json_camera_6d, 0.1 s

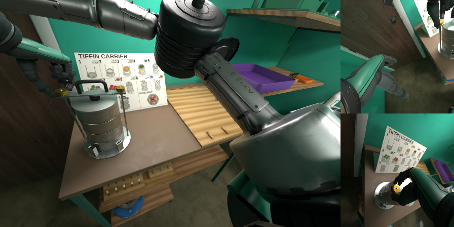R -311 -67 337, -11 78 62, 20 -59 78, 28, tips 14 26 124, 24 67 125, 7 72 125, -10 42 57, -22 41 52. L -427 39 129, -11 77 62, 56 57 -60, 96, tips 15 12 123, 21 -106 124, 4 -106 125, -13 -107 122, -28 -104 102. Base. Head -35 29. Camera 441, 11 -77 -62
{"right": {"position": [-0.311, -0.067, 0.337], "rotation": [-0.972, -0.213, 0.095, 0.205, -0.589, 0.782], "gripper": 0.028, "thumb": [0.014, 0.026, 0.124], "index": [0.024, 0.067, 0.125], "middle": [0.007, 0.072, 0.125], "ring": [-0.010, 0.042, 0.057], "little": [-0.022, 0.041, 0.052]}, "left": {"position": [-0.427, 0.039, 0.129], "rotation": [0.818, -0.283, 0.501, 0.564, 0.566, -0.601], "gripper": 0.096, "thumb": [0.015, 0.012, 0.123], "index": [0.021, -0.106, 0.124], "middle": [0.004, -0.106, 0.125], "ring": [-0.013, -0.107, 0.122], "little": [-0.028, -0.104, 0.102]}, "base": [0.000, 0.000, 0.000], "head": [-0.613, 0.513]}

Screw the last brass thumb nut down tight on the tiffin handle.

{"right": {"position": [-0.311, -0.067, 0.337], "rotation": [-0.972, -0.213, 0.095, 0.205, -0.588, 0.782], "gripper": 0.032, "thumb": [0.015, 0.024, 0.124], "index": [0.024, 0.071, 0.125], "middle": [0.007, 0.071, 0.125], "ring": [-0.010, 0.041, 0.063], "little": [-0.021, 0.040, 0.056]}, "left": {"position": [-0.428, 0.039, 0.129], "rotation": [0.818, -0.283, 0.501, 0.564, 0.567, -0.601], "gripper": 0.096, "thumb": [0.015, 0.012, 0.123], "index": [0.021, -0.106, 0.124], "middle": [0.004, -0.106, 0.125], "ring": [-0.013, -0.107, 0.122], "little": [-0.028, -0.104, 0.102]}, "base": [0.000, 0.000, 0.000], "head": [-0.611, 0.513]}
